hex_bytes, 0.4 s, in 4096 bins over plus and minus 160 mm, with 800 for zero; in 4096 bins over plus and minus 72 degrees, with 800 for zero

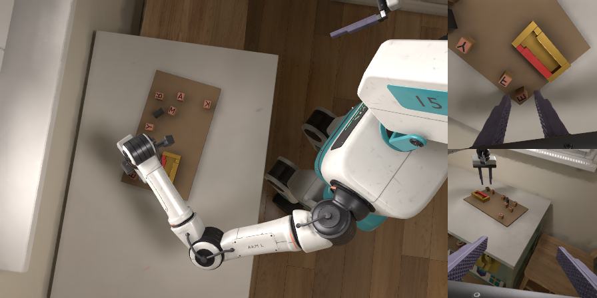R 296 1020 476, -80 57 -19, -24 -1 97, 128. L -233 1210 63, -20 97 -14, 61 1 -79, 44. Camera 1302, 2 99 10, 100 -2 0

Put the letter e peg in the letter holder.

80080080080080080000072579A93B74974860EA8A
